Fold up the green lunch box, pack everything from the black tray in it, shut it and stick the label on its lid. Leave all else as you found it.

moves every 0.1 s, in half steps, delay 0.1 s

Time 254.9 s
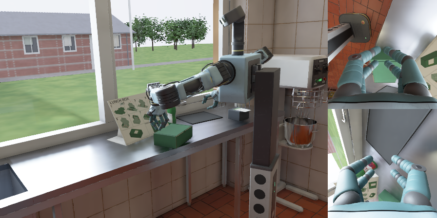C513 R579619772440571536561570464038t518473631i519527631m481527631r481473631e668530734 L492615633509598515413500550000t518507631i519491631m481485632r481511631e504557550

Lm500507500r500494500
Lm500507499
Lt500497499i500504498m500503499r500498499 B496498493
Lt500495498i500507497m500505498r500496498 B489493479
R506498498501500502500 Lt500496498m500504498 B481488462
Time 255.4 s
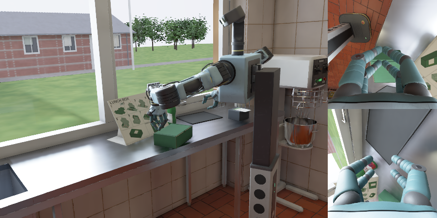C513 R581619772440571537561570463038t518473631i519527631m481527631r481473631e673530733 L493616635509598515414500551000t518506632i519493632m481492632r481506632e505557553

L513494500t500496498i500507497m500505498r500495498 B473484448
Lt500496498 B467482438
Lt500495498i500508497m500505498r500495498 B465480434
B466480435
Lt500496498i500507497r500495498 B470483441
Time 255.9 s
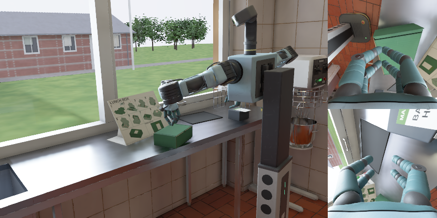C513 R634619773449571549551571451038t518473631i519527631m481527631r481473631e716530714 L518615658511598513427500568000t518505631i519493632m481492631r481505631e511557576

B475486452
Lt500497498 B483490467
B492495484
Li500506497
hold
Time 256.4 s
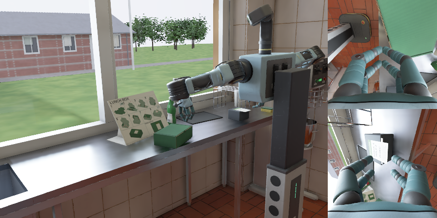C513 R664619768455570555544571445038t518473631i519527631m481527631r481473631e734531702 L534615669513599511436500577000t518506631i519494632m481492631r481505631e516557587

hold
hold
Li500505497
hold
Lt500497499
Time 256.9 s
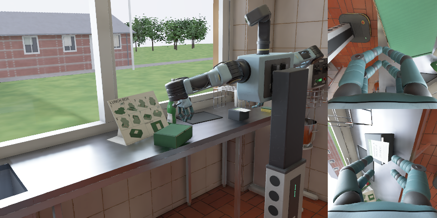C513 R663619769456571555544571445038t518473631i519527631m481527631r481473631e733530702 L533615669513598511436500577000t518506631i519494631m481492631r481505631e516557587

Lm500504498
Lr500496498
Li500505498
hold
Lt500498498m500504498
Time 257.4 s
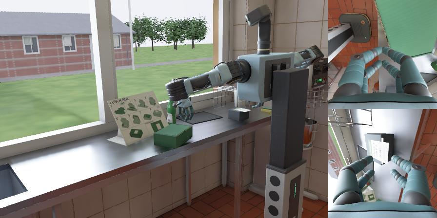C513 R662619769456571555544571445038t518473631i519527631m481527631r481473631e733530702 L533615669513598511436500577000t518506631i519493631m481492631r481505631e516557587

R501500497 Lr500496498
R504512499508500506500 Li500504498
R504526501519502513500
R504538501526502521500 Li500504498
R502544499529500524500
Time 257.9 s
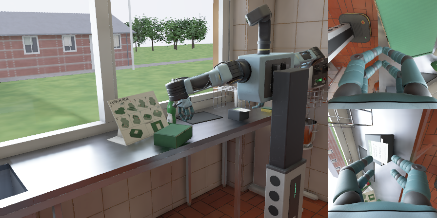C513 R663621769454566560541575449038t518473631i519527631m481527631r481473631e736538699 L533615669513598511436500577000t518506630i519494631m481492631r481505631e516557587

R499550496531500523500e501582489
R497552497531500523500e475534546
R489546499531498523500e444500599 Lt500498499
R481538506530496526500e422494621 Lr500497498
R478530509525496525500
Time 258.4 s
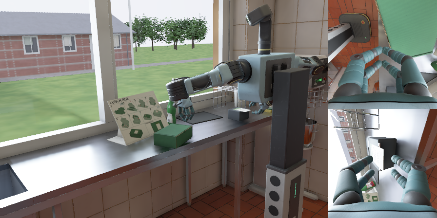C513 R664631771446543572528590467038t518473631i519527631m481527631r481473631e730546709 L533615669513598511436500577000t518507630i519494631m481492631r481505631e516557587

R478522511521498520500
R485514505515498514500 Lm500503498
hold
hold
Li500503498
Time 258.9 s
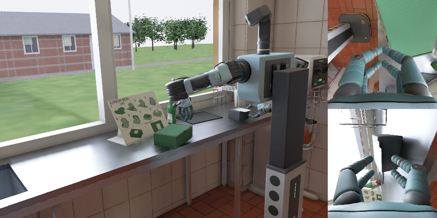C513 R660635773440528575517596478038t518473631i519527631m481527631r481473631e719548720 L533615669513598511436500577000t518507630i519494631m481492630r481505630e516557587

hold
Lt500498499
R497498503t500505500i500495500m500495500r500505500
R490498514503500501500
R482498521i500495500m500495500r500505500e485510511
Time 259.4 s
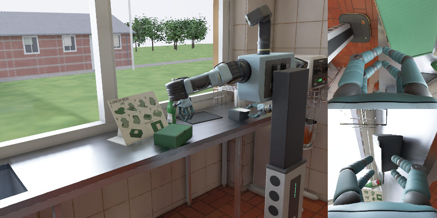C513 R660635773440527575517596479034t518475631i519525631m481526631r481475631e719549721 L533615669513598511436500577000t518506630i519493630m481492630r481505630e516557587

R480498521t500505500i500495500m500495500r500505500e488510508
R485498518i500495500m500495500r500505500e493508504
Rt500504500i500495500m500495500r500505500e495504504
Rt500504500i500495500m500495500r500505500
Rt500504500i500495500m500495500r500505500
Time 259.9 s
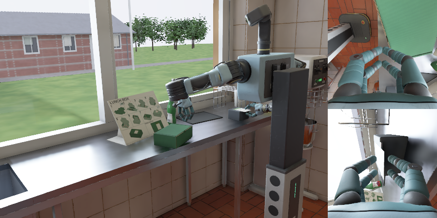C513 R657635777440526576517596480020t518482631i519518631m481518631r481482631e717550722 L533615669513598511436500577000t518506630i519493630m481492630r481505630e516557587

R499498498501500502500t500504500i500495500m500495500r500505500
Rt500504500i500495500m500495500r500505500
Rt500504500i500495500m500495500r500505500
Rt500504500i500495500m500495500r500505500
Rt500504500i500495500m500495500r500505500
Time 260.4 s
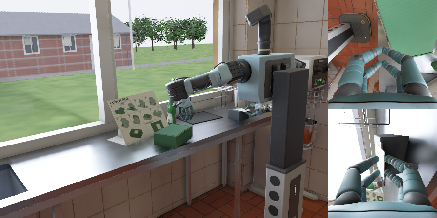C513 R657635777440526576516597480007t518488631i519511631m481512631r481489631e717550722 L533615669513598511436500577000t518506630i519493630m481492630r481505630e516557587

Rt500504500i500495500m500495500r500505500
Rt500504500i500495500m500495500r500505500
Rt500505500i500496500m500496500
Rt500502499i500496498m500496498r500505498
Rt500511494i500482489m500481489r500519489
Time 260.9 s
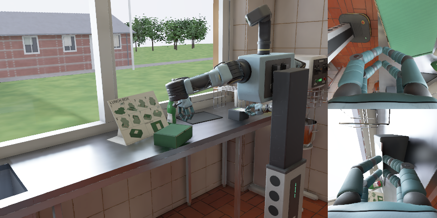C513 R657634777440526576516597480000t518493631i519507632m481507632r481493632e717550722 L533615669513598511436500577000t518506630i519493630m481492630r481505630e516557587

R503496495t500519487i500469478m500469478r500531478
R510490486t500523485i500466473m500465473r500535473
R519480475i500467474m500466474
R526466464t500521487
R525454467i500467475
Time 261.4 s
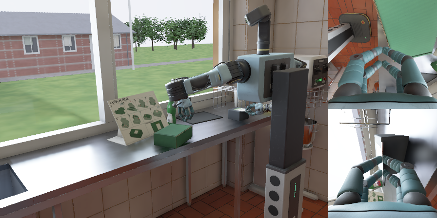C513 R658633775440526576516597479000t518495629i519505630m481505630r481495630e721548719 L533615669513598511436500577000t518506630i519493630m481492630r481505630e516557587

R520448472505500503500e546478455
R516448478506500504500e536476463
R515448480508500506500e526472470 Le499496503
R515440474503500501500
R517422455491500492500
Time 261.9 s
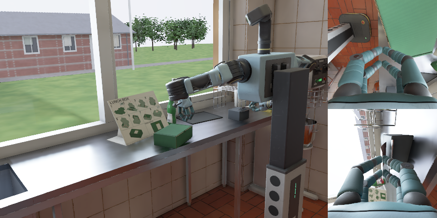C513 R662623770440523577514597482000t518495629i519505630m481505630r481495630e729542709 L533615669513598511436500577000t518506630i519493630m481492630r481505630e516557587

R501414432483500487500
R461432414486498490500
R420460404495496497500
R391486407503496503500
R381502413506498506500
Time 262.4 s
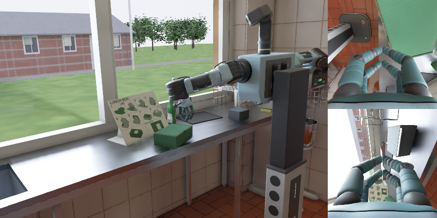C513 R656610755441531575519595475000t518495629i519505630m481505630r481495630e735535701 L534615668513598511436500577000t518506630i519493630m481492630r481505630e516557587

R379506416508498506500
R381506413509500508500
R381504409509500508500
R383506406509500508500
R381506409509498508500
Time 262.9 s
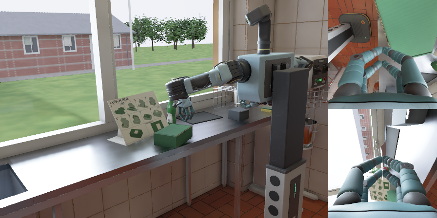C513 R631611738440524576515597481000t518495629i519505630m481505630r481495630e717553721 L533615669513598511436500577000t518506630i519493630m481492630r481505630e516557587

R380506411509498508500
R378504412509498508500
R379504409509500508500
R379504409509500508500
R381504409509500508500
